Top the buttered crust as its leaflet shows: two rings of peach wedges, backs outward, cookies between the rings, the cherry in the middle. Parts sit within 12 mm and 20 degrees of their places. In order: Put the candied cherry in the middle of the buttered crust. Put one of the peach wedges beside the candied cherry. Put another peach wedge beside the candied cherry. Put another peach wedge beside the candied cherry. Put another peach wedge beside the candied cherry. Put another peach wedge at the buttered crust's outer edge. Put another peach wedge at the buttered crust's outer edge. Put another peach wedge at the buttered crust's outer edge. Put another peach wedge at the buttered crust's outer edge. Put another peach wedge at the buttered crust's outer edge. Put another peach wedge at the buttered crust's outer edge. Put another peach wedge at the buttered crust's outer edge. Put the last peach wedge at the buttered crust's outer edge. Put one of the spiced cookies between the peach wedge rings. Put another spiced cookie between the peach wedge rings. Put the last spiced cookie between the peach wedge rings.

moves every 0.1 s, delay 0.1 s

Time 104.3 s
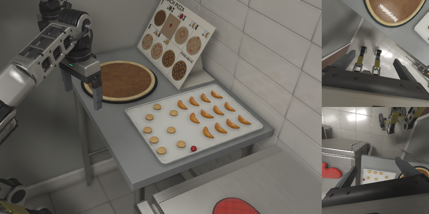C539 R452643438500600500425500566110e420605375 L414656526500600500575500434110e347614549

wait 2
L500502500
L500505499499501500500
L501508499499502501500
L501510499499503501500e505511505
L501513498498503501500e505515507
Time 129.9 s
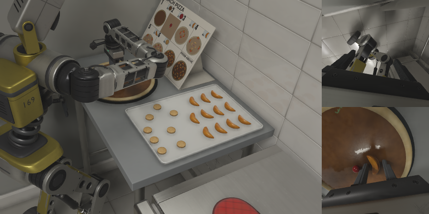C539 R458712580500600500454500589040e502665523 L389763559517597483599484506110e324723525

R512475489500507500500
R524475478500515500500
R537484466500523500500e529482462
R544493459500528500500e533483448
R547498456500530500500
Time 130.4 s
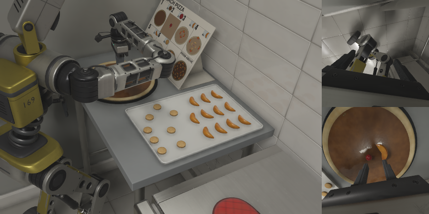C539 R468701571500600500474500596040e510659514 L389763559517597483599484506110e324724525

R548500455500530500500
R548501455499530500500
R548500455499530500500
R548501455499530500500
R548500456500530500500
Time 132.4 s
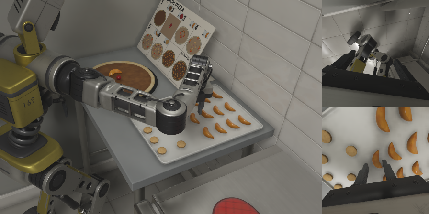C539 R540708504500600500597500526040e513656437 L389763559517597483599484506110e324724525

R501516501
R501515501
R500510500
R500505500
hold
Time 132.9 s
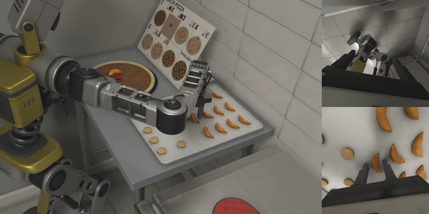C539 R540714504500600500597500526040e513656437 L389763559517597483599484506110e324724525

hold
R500500500500500500478
hold
hold
hold
R500498500
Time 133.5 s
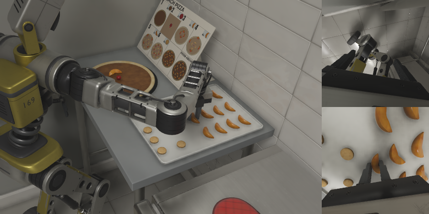C539 R540714504500600500597500526022e513656437 L389763559517597483599484506110e324724525

R500490500
R499481501500498500500
R492476509500488500500
R484477518500477500500
R478484524499468500500
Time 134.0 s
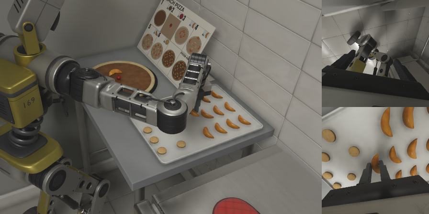C539 R539707506500600501594499533022e513656438 L389763559517597483599484506110e324724525

R475492527499462500500
R474497529500460501500e510502522
R474499529500460501500e510501524
R474500529500460500500e509500525
R474501529500460500500
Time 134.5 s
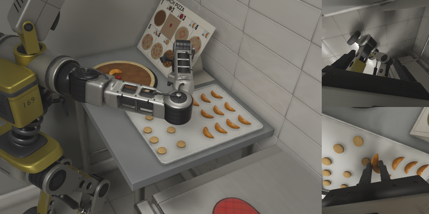C539 R524702522500600500545500589022e518657449 L389763559516597483599484506110e324723525

R474500529500460500500
R473500528500460500500
R473500528500460500500
R474500529500460501500
R474500529500460501500
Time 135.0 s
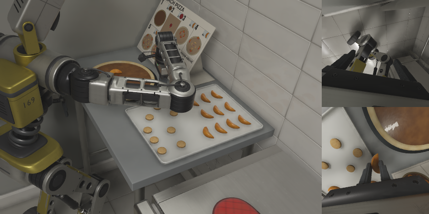C539 R509702538501600500470500596022e522659466 L389763559517597483599484506110e324723525

R474500529501461500500
R474500529501461500500e498499534
R474500529500460500500
R474500529500460500500
R474500529500460500500
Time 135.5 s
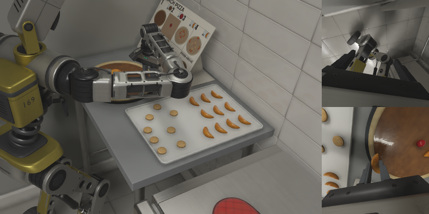C539 R497702552500600500417500556022e521659485 L389763559517597483599484506110e324723525

R474500529500460500500
R474501528500460500500
R474505527501461500500
R476509526501464500500e486500530
R482515520500472500500
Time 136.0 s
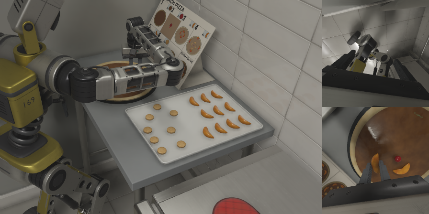C539 R481704569500600500403500477022e515660504 L389763559517597483599484506110e324723525

R488519514500481500500
R494518506501490500500
R498512502
R500506500
hold
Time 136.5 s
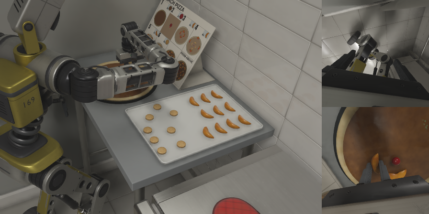C539 R476711574500600501411501454022e511663511 L389763559517597483599484506110e324723525

hold
R500500500499500500519
hold
hold
hold
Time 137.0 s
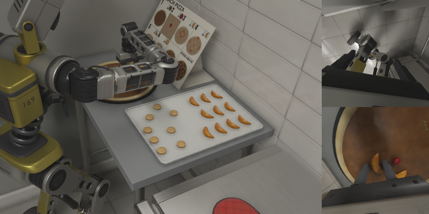C539 R476712574500600500411500454041e511663511 L389763559517597483599484506110e324723525

R500498500
R500490500
R502481498
R511475487
R522474473500501500500
R532483459500502500500
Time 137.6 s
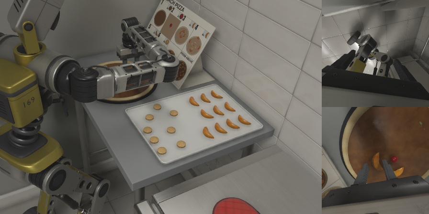C539 R478704572501600500411500454041e513660509 L389763559517597483599484506110e324723525

R540494451500502500500
R543499448500502501500e517499435
R543500447500502501500e511495433
R543500447499503500500
R543500447
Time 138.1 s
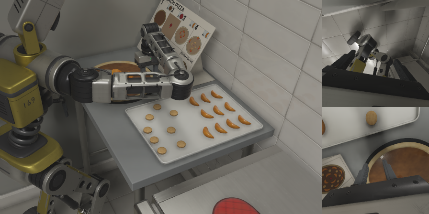C539 R499700546500600501409500458041e522658478 L389763559517597483599484506110e324724525

R543501447499502500500
R543501447500503500500
R543500447
R543500447499502499500
R543500448499503499500
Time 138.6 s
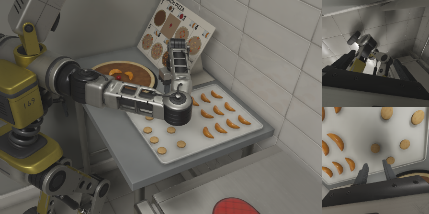C539 R520700520500600501408500462041e517657446 L389763559517597483599484506110e324724525

R542500448
R541502449500502500500
R538505454500502500500
R528511465499502500500
R518517478
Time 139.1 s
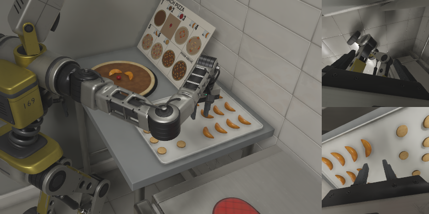C539 R545701490500600501406500466041e507654429 L389763559517597483599484506110e324724525

R509515490
R503510497
hold
R500501500
hold
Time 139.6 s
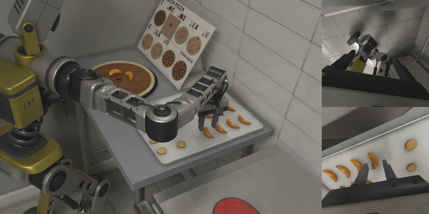C539 R550707484500600500406500467041e506654427 L389763559517597483599484506110e324724525

hold
R500509501500501500500
R501517502
R501517501
R500510500
R500504500
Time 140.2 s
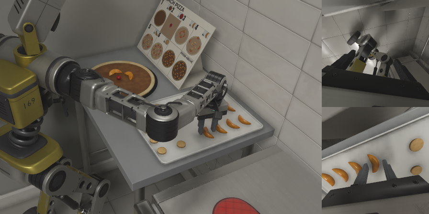C539 R551713484500600500405500468041e506654427 L389763559517597483599484506110e324724525

hold
hold
hold
R500500500500500500478
hold
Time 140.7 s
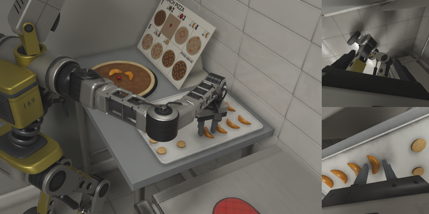C539 R551714484500600500405500468041e506654427 L389763559517597483599484506110e324724525

hold
hold
R500495500
R500486500
R493478506501497500500
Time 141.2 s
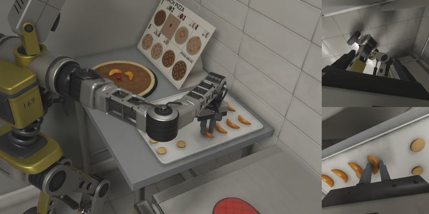C539 R551713484500600500405500468022e506654427 L389763559517597483599484506110e324724525

R482474516500490500500
R471478526500482500500
R461488536500475500500
R454496542500472500500
R452500543500471500500
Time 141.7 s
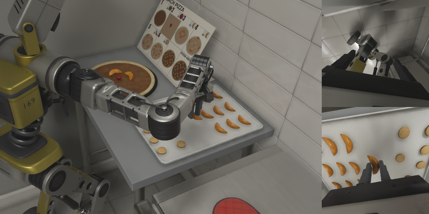C539 R536702497501600500419501441022e508654429 L389763559517597483599484506110e324724525

R452501543500470501500
R453500543500470501500e520504535
R453500543500471501500e519502541 Le499495499
R453500543500471500500e518503547
R453501543500471500500e515506554
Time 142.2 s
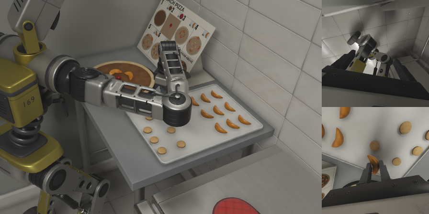C539 R513702518500600500458500409022e517656447 L389763559517597483599484506110e324723525

R452500543500471501500e511506559
R452500543500470501500e506504562
R453500543501470500500
R454502541501472500500
R456506538500474501500
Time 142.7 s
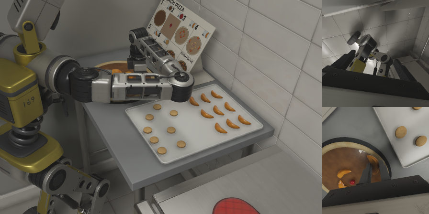C539 R484702544501600500519500402022e522659480 L389763559516597483599484506110e323723525

R465512531500479501500
R478519521501486500500
R489520511501493500500
R496515504
R499509500
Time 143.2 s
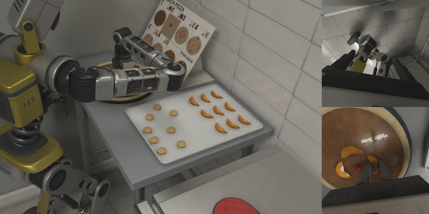C539 R471710556500600500546500411022e516664501 L389763559517597483599484506110e323723525

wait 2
R501500500
hold
R501500500500500500518
hold
R500500500
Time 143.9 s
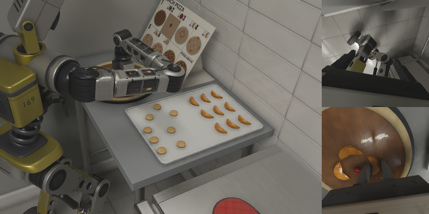C539 R471712556500600500545500411041e516665500 L389763559517597483599484506110e323723525

hold
R500495500
R500485500
R507477498500505500500e504485495
R521474492500514500500
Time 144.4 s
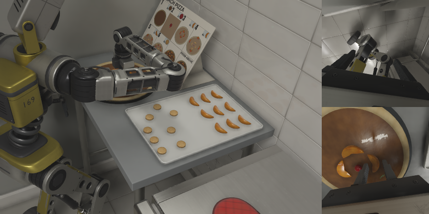C539 R471707556500600500545500411040e516663500 L389763559517597483599484506110e323723525

R537479487500525500500
R548489483500533500500
R554497481500536500500
R555499480500537500500
R555500481500538500500
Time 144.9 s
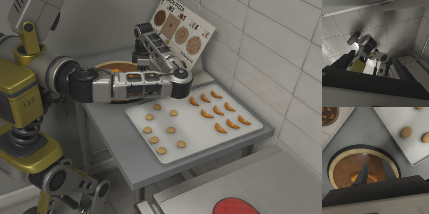C539 R494700547500600501492501400040e521659484 L389763559517597483599484506110e324724525

R555500481500538500500
R555500481500537500500
R555500481499537500500e499497477
R554502481499536499500e499495483
R551504482500535499500
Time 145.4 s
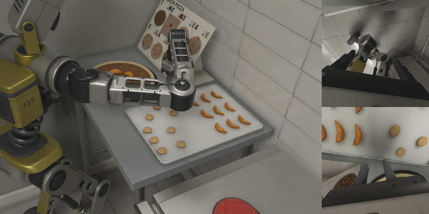C539 R524700537499600500429500430040e522658467 L389763559517597483599484506110e324723525

R543508485500529500500
R531514489500520500500
R517516494500512499500
R507512498
R501507500
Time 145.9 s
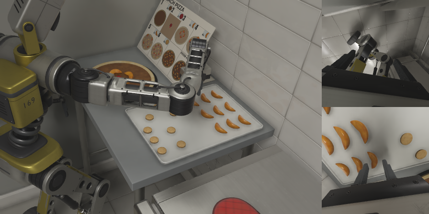C539 R541706531500600500407500463040e521659462 L389763559517597483599484506110e324724525

hold
hold
hold
R501509500500501500500
R502517501
R501516500
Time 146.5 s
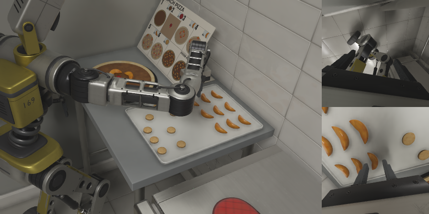C539 R542709531500600500407500464040e521660462 L389763559517597483599484506110e324724525

R500510500
hold
hold
hold
R500500500500500500478
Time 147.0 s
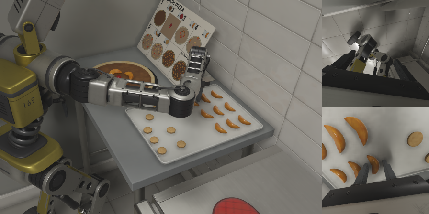C539 R542714531500600500406500465040e521661462 L389763559517597483599484506110e324724525

hold
hold
hold
R500495500
R500486500
R492477503
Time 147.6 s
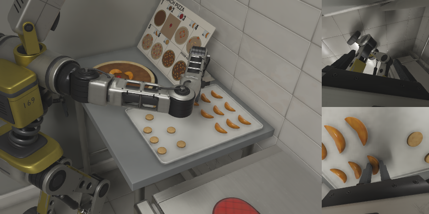C539 R542713531500600500406500465022e521661462 L389763559517597483599484506110e324724525

R478473508
R462478514500499500500
R448489518500498500500
R441497520500497500500e502497516
R439500521500497501500
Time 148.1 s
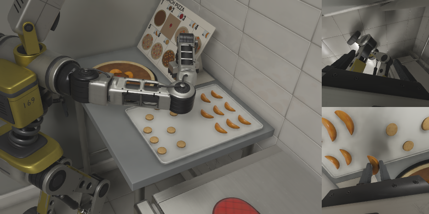C539 R527702537501600501407501463022e521659465 L389763559517597483599484506110e324724525

R439500521500498501500
R438501521499498501500
R438500521500498501500
R439500521500497500500
R439500521e490499549
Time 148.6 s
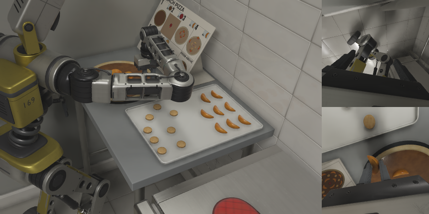C539 R493702548500600500409500459022e521659482 L389763559516597483599484506110e324724525

R439500521500498501500
R441502520500498501500
R445506519500498501500
R455512516501498500500
R471518510
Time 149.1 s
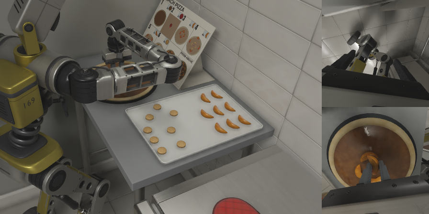C539 R461703559500600499410500456022e512660510 L389763559517597483599484506110e324724525

R485520505
R494516502
R499509501
hold
hold
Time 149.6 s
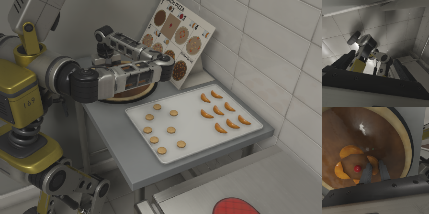C539 R452711562500600500411501455022e508664516 L389763559517597483599484506110e324724525

hold
R500500499500499500519
hold
R500500500
hold
